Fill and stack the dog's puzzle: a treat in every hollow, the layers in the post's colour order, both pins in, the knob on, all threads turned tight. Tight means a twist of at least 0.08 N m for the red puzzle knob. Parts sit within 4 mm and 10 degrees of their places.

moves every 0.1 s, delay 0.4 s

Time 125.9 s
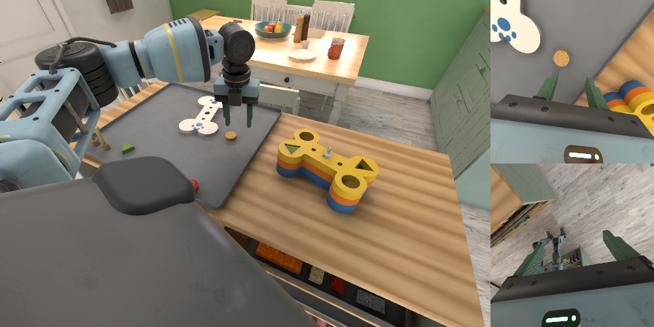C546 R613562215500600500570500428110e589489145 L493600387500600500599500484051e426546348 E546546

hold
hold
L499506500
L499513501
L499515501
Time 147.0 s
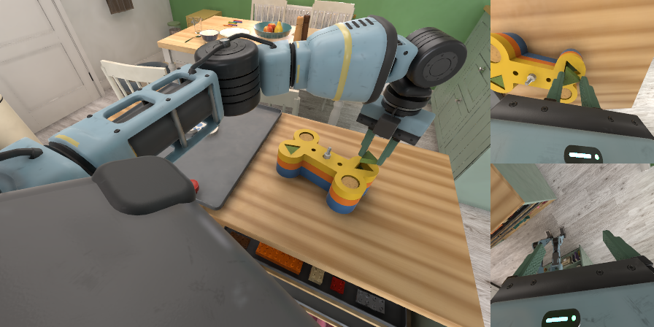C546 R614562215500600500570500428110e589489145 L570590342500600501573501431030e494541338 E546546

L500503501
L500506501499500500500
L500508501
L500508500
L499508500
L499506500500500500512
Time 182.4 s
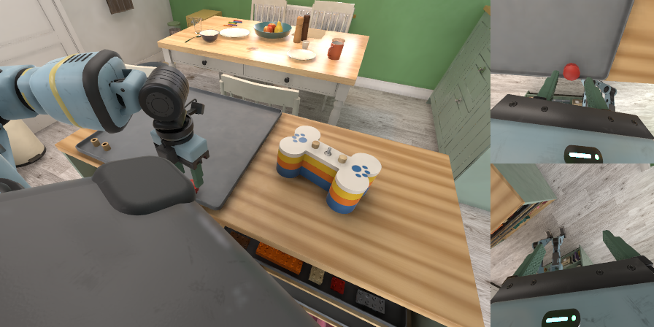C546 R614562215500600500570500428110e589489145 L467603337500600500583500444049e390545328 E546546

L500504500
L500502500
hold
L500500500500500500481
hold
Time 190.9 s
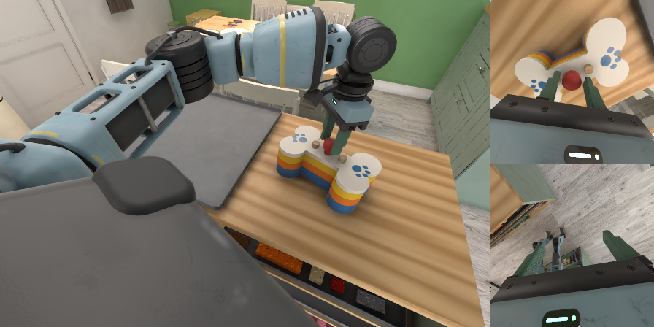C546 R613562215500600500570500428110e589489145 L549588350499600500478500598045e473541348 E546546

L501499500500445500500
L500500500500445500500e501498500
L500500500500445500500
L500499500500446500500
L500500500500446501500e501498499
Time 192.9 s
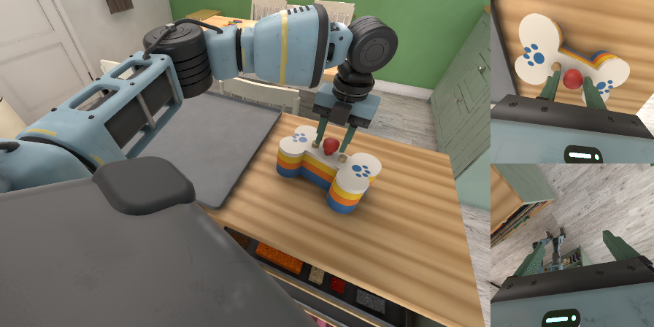C546 R613562215500600500570500428110e589489145 L549587350499600500590501457045e473539348 E546546

L500500500500453500500
L500500500500465500500e500497500
L500500500500479500500
hold
hold
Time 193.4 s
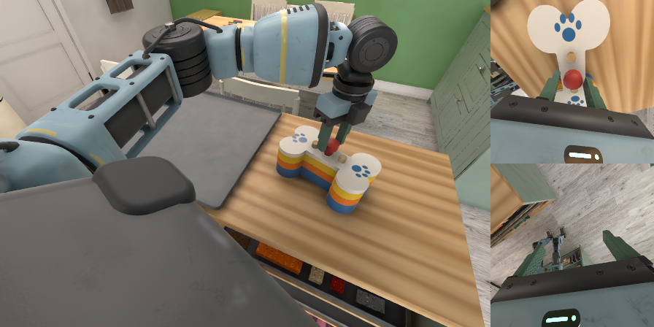C546 R613562215500600500570500428110e589489145 L549587350499600500583501555045e473538348 E546546

L500501500500500500500
L500501500500500500485
hold
hold
hold
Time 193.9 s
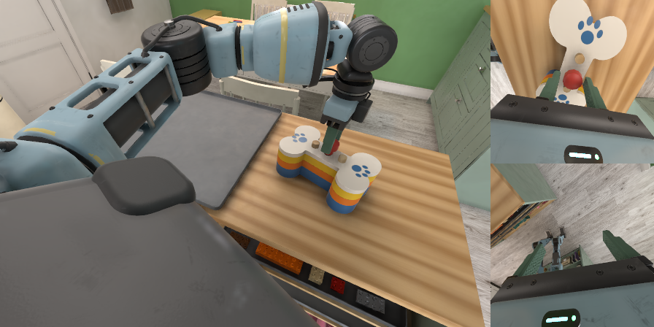C546 R613562215500600500570500428110e589489145 L549587350499600500559501580045e473538348 E546546

L499500499500512500500
L499500499500534500496
L499500499500550500500
L499500499500555500500e501500500
L499500499500555501500
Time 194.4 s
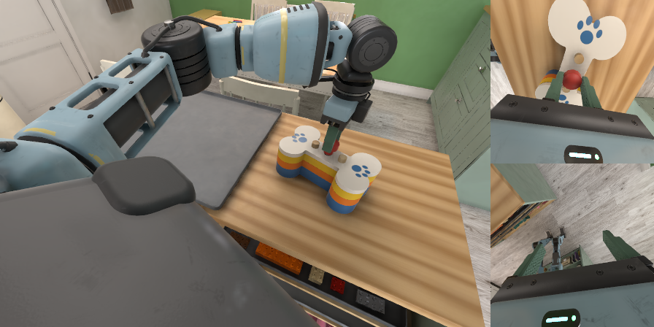C546 R613562215500600500570500428110e589489145 L549587351499600500559500581033e473538348 E546546

L499500499500555501500
L499500499499555500500e500500500
L498500499499556500500
L498500499500556501500
L498500499500556501500
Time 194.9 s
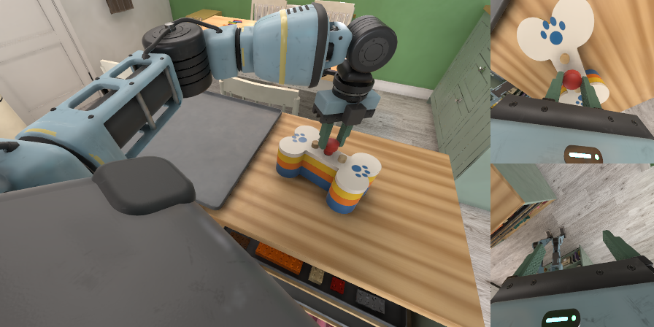C546 R613562215500600500570500428110e589489145 L549587351499600500600501510033e473539348 E546546

L498500499500555500500e499500500
L497500499500555500500
L497500499500555501500
L497500500500556501500e501500500
L497500500500556501500
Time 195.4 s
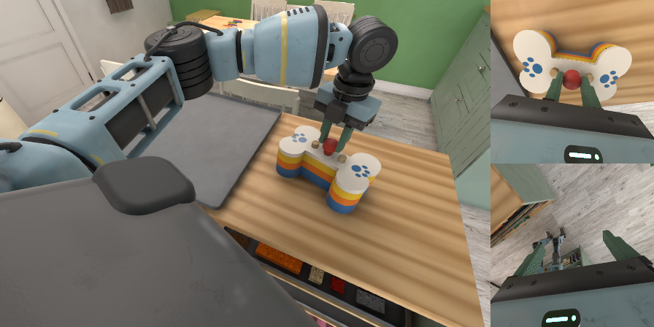C546 R613562215500600500570500428110e589489145 L549588351499600500560500420033e473540348 E546546

L497500500500555501500
L497500500500556501500e500500500
L497500500500556501500
L497500501500555501500
L498500501500555501500e500499500
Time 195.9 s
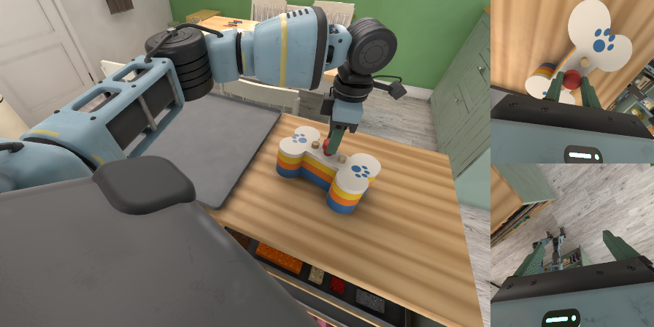C546 R614562216500600500570500428110e589489145 L550588351500600500463500407033e473540348 E546546

L498500501500556500500
L498500501500555500500
L498500501500556501500
L499500501500556500500e500498500
L499500501500556500500
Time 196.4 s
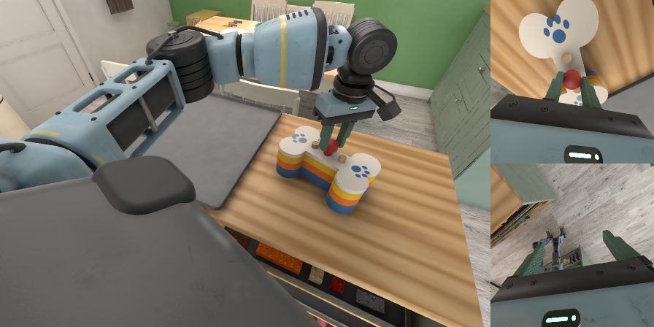C546 R614562216500600500570500428110e589489145 L549588350499600500401499484033e473541348 E546546

L499500501500555500500
L499500501500548500500
L499500500500535500500
L499500500500521500500
L499500500500509500500
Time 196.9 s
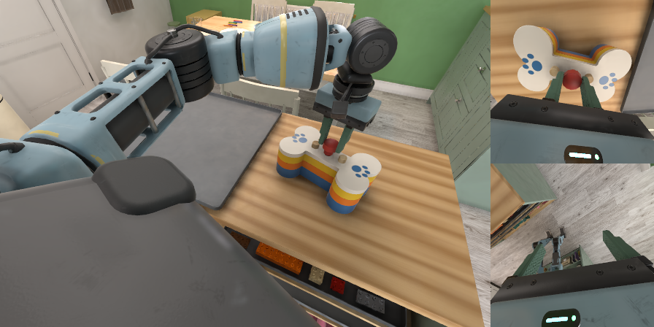C546 R614562216500600500570500428110e589489145 L549588350499600500435500576033e473541348 E546546

hold
hold
L499500500500499500512
hold
L500500500
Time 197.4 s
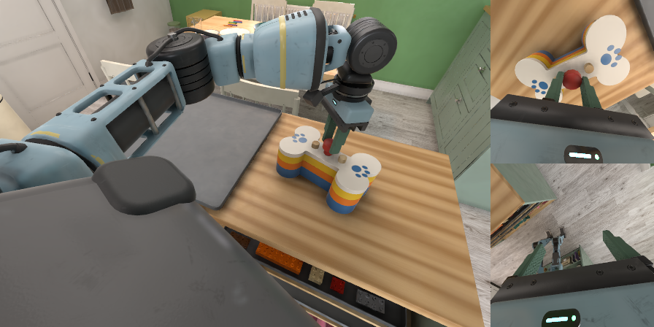C546 R614562216500600500570500428110e589489145 L549588351499600500486500599033e473542348 E546546

Le501496500
L501500500500496500500
L500499500500477500500
L500499500500457500500
L500500500500448500500e500498500
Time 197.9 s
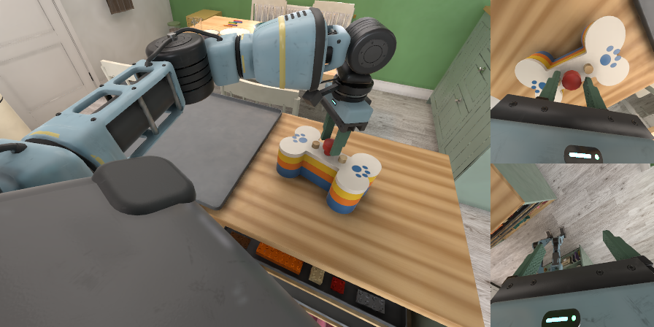C546 R614562216500600500570500428110e589489145 L549588351499600500486500599045e473542348 E546546

L500500500500446500500
L500500500500446500500
L500500500500446501500
L500500500500445501500e501497499
L500500500500446500500
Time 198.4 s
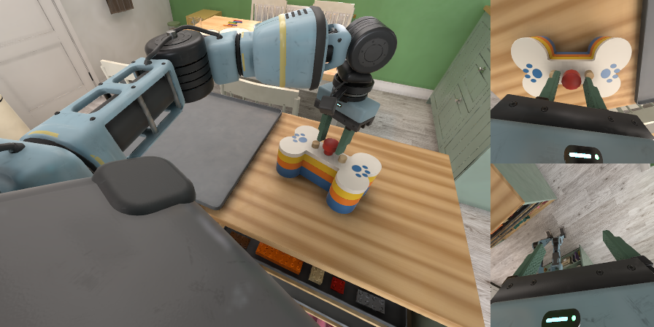C546 R613562215500600500570500428110e589489145 L549588350499600500437500578045e473541348 E546546

L500500500501445500500
L500501500500445500500e500499501
L501500500500445500500
L500500500500446500500
L500498500500446500500e500497499
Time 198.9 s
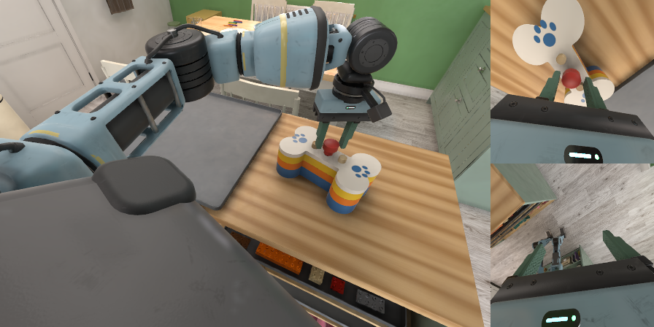C546 R614562216500600500570500428110e589489145 L549588351499600500401499487045e473541348 E546546

L500500500500445501500
L500500500500445501500
L500503499500446500500e500500501
L500499500501445500500
L499499500500446500500
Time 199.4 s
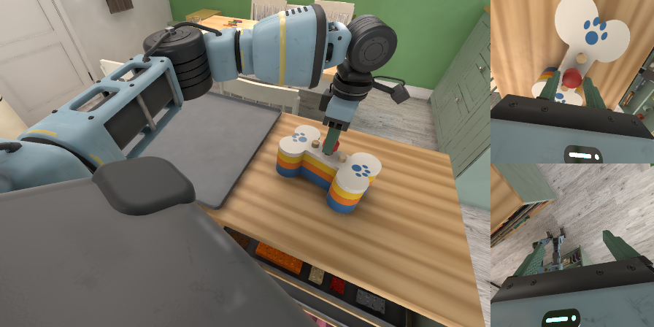C546 R613562215500600500570500428110e589489145 L549588351499600500460500408045e473540348 E546546

L500499500500446500500
L500501500500445500500e499498500
L501500500500445500500
L500500500500446500500
L500500500500446500500e500498500
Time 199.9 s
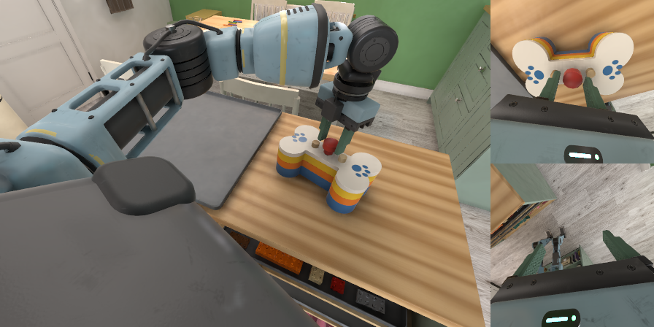C546 R613561215500600500570500428110e589489145 L549587350499600500557501418045e473539348 E546546

L500500500500445500500
L500500500500445500500
L500500500500448501500e500496499
L500500500500459501500
L500499500500472500500
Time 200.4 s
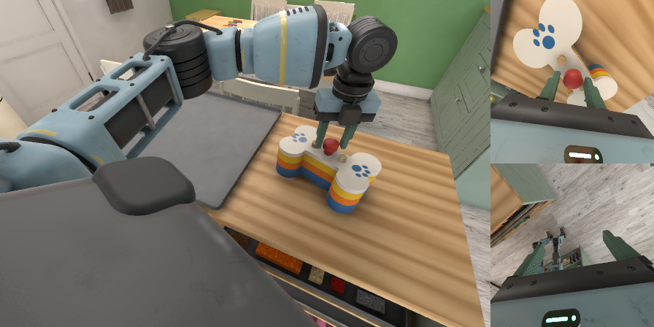C546 R613561215500600500570500428110e589489145 L549588350499600500600501496045e473539348 E546546

L500502500500486500500
hold
L500500500
L500500500500500500485
hold
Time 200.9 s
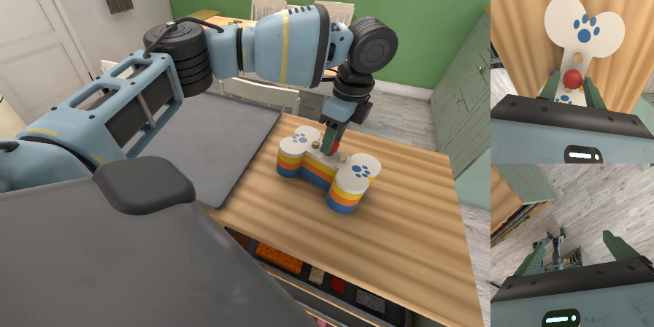C546 R614562215500600500570500428110e589489145 L549588350499600500563501578045e473538348 E546546

hold
hold
L499500499500504500500
L499500499500523500496
L499500499500544500500
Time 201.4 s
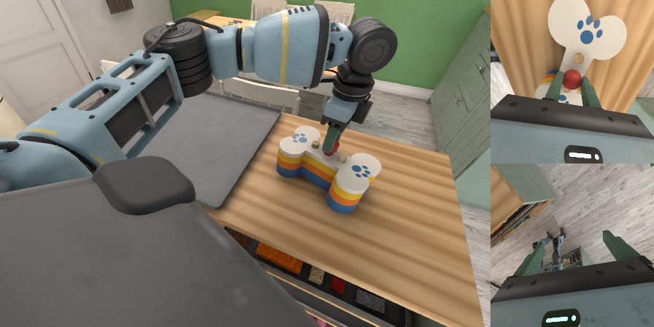C546 R614562215500600500570500428110e589489145 L549588351499600500559501580033e473538348 E546546

L499500499500553500500e501499500
L499500499500555500500
L499500499499555500500
L499500499499555500500
L499500499500556500500e500499500
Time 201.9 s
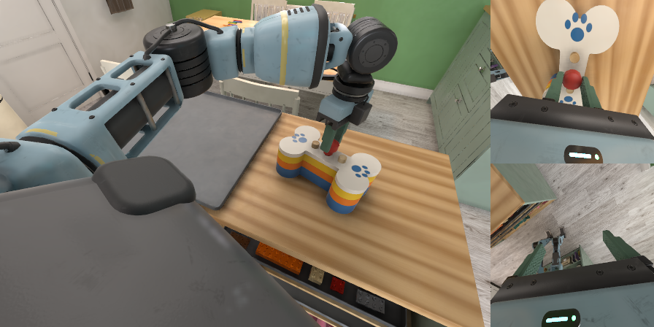C546 R613562215500600500570500428110e589489145 L549588351499600500582501557033e473539348 E546546

L499500499500556500500
L498500499500555500500
L498500499500555501500
L498500499499555501500e500500500
L498500499499555501500
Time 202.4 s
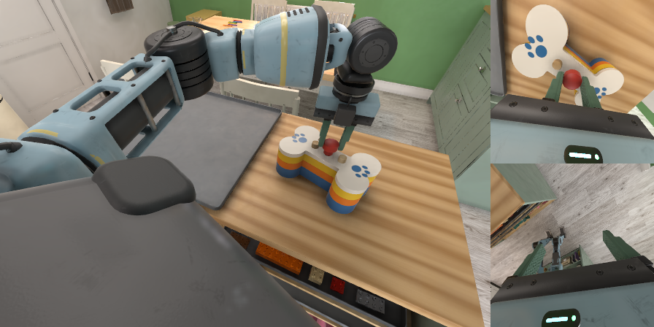C546 R614562215500600500570500428110e589489145 L549588351499600500592501460033e473539348 E546546

L498500500500555500500
L498500500500556500500e499500500
L498500500500555501500
L498500500500555501500
L498500500500555500500
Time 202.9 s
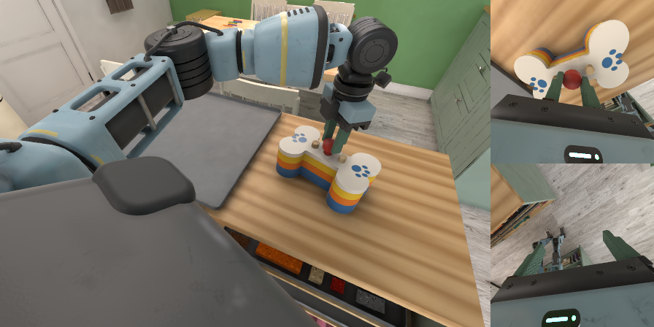C546 R613562215500600500570500428110e589489145 L549588350499600500513500401033e473540348 E546546

L498500500500555500500e499499501
L498500501500555500500
L498500501500555500500
L498500501500555501500e500500500
L499500501500555500500
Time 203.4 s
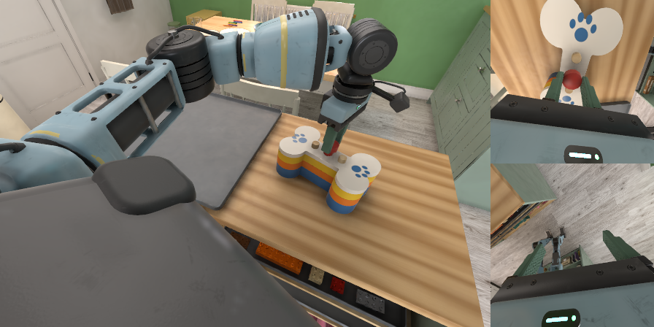C546 R614562216500600500570500428110e589489145 L549588350499600500422500437033e473541348 E546546

L499500501500555500500
L499500501500554500500e500499500
L499500501500554500500
L499500500500552500500
L499500500500541500500
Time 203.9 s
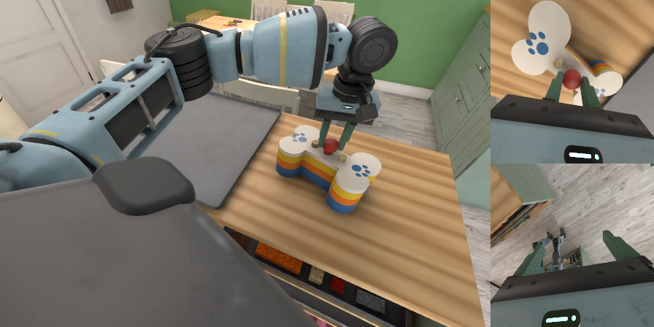C546 R613561215500600500570500428110e589489145 L549588350499600500406499535033e473540348 E546546

L499500500500527500500e500498500
L499500500500514500500
L499500500500505500500
hold
hold
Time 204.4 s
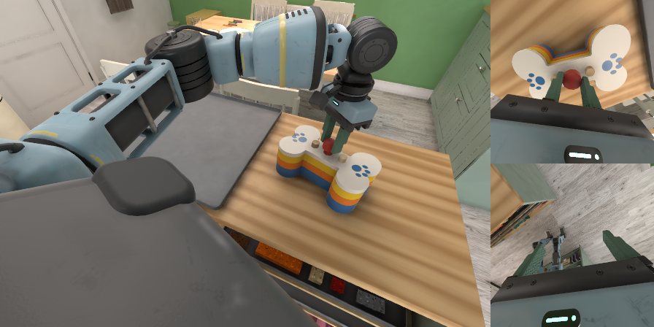C546 R613561215500600500570500428110e589489145 L549588350499600500472500596033e473541348 E546546

L500500500500499500512
hold
hold
hold
L500500500500488500500
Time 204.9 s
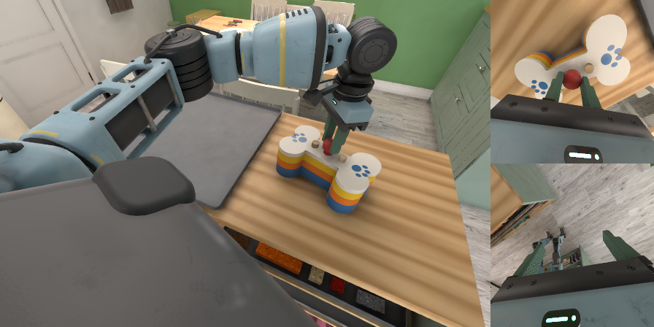C546 R613561215500600500570500428110e589489145 L549588350499600500485500599033e473541348 E546546

L500500500500467500500
L500500500500452500500
L500500500500448500500e500497500
L500500500500447501500
L500499500500448500500
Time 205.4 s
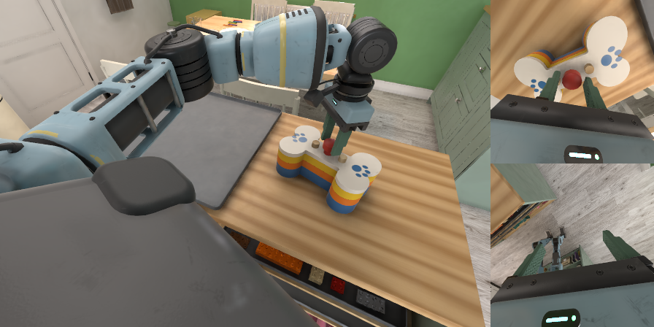C546 R613561215500600500570500428110e589489145 L549588350499600500478500598045e473541348 E546546

L500500500500447500500
L500500500500446500500e500498500
L500500500500447500500
L500499500500448500500
L500500500500447501500e501498499
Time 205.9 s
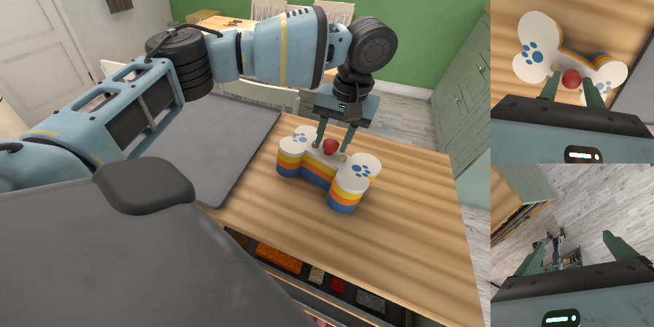C546 R613561215500600500570500428110e589489145 L549588350499600500408499540045e473541348 E546546

L500500500500447501500
L500500500500447500500
L500502500500447500500e500499500
L500500500500447500500
L500499500500447500500
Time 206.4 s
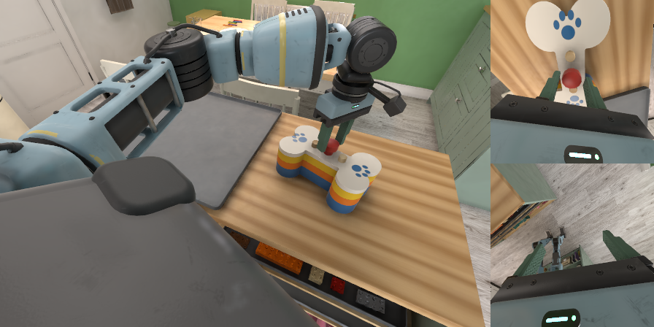C546 R613562215500600500570500428110e589489145 L549588351499600500417499444045e473540348 E546546

L500500500500447501500
L500500500500447501500e501497500
L500500500500447500500
L500499500501447500500
L500500500501447500500e500498500
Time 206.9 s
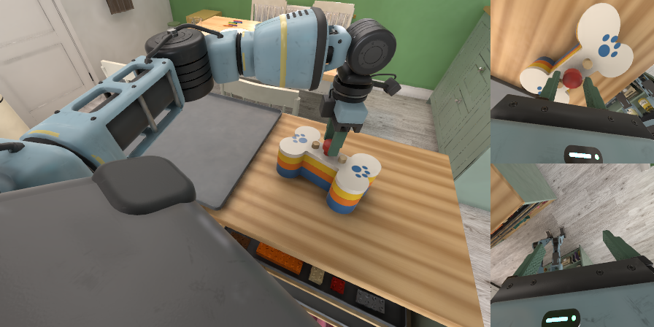C546 R614562216500600500570500428110e590489145 L549589351499600500501500400045e473541348 E546546

L500501500500448500500
L500500500500452500500
L500500500500460500500
L500500500500470500500e500497500
L500500500500480500500
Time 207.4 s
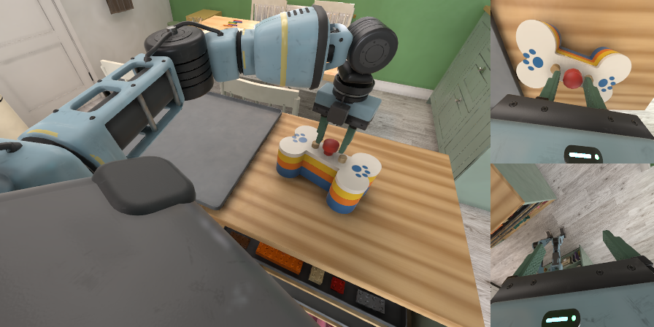C546 R613562215500600500570500428110e589489145 L549588350499600500585501447045e473539348 E546546

L500499500500488500500
hold
L500500500
L500500500500500500485
hold
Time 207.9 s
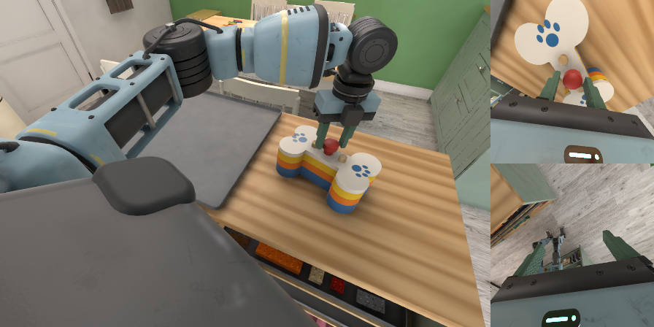C546 R613561215500600500570500428110e589489145 L549588350499600500599501511045e473538348 E546546

hold
hold
L499500500500504500500
L499500500500521500496
L499500500500540500500
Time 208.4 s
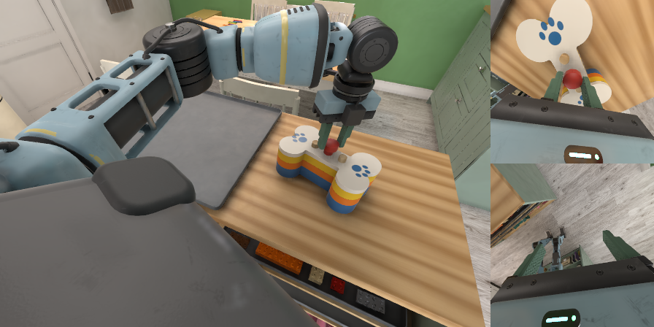C546 R613561215500600500570500428110e589489145 L549588350499600500599501515033e473538348 E546546

L499500500500549500500e500500500
L499500500500551500500
L499501500500551500500
L499501500500551500500e500500500
L499500500499551500500
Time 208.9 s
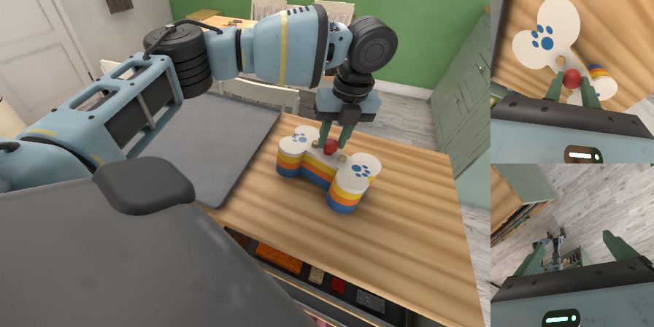C546 R613561215500600500570500428110e589489145 L549588350499600500599501485033e473539348 E546546

L499500500499550500500
L499500500500551500500
L499500500500551500500e500499500
L499501500500551500500
L499501500500551500500
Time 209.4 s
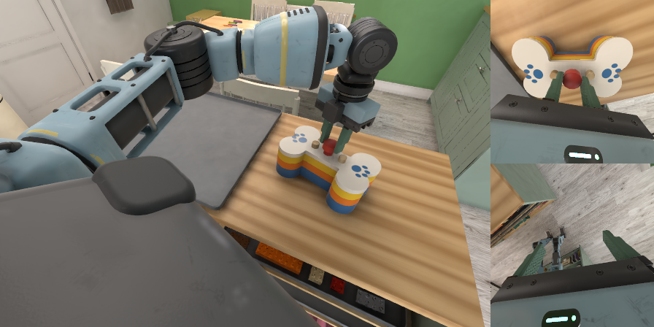C546 R613562215500600500570500428110e589489145 L549588351499600500546500411033e473540348 E546546

L499501500500550500500
L499501500500550500500e500499500
L499501500500551500500
L499501500500551500500
L499501500500550500500
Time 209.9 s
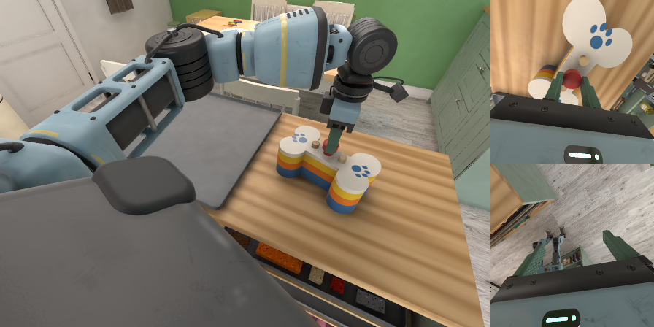C546 R614562215500600500570500428110e589489145 L549588351499600500454500411033e473541348 E546546

L499500500500550500500e500499500
L499500500500550500500
L499501500500549500500
L499500500500543500500
L499500500500535500500e499498501
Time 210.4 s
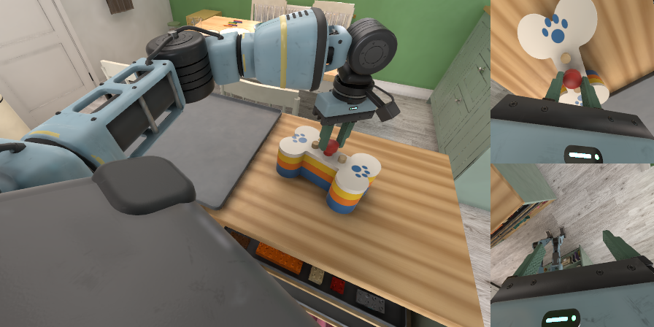C546 R614562216500600500570500428110e589489145 L549588351499600500401499486033e473541348 E546546

L499500500500525500500
L499500500500516500500
L499500500500509500504
hold
hold
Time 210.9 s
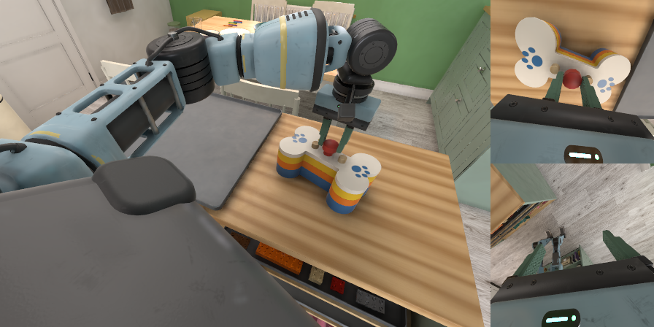C546 R613562215500600500570500428110e589489145 L549588350499600500422499563033e473541348 E546546

hold
hold
L500500501500501501514
hold
L500500500
hold
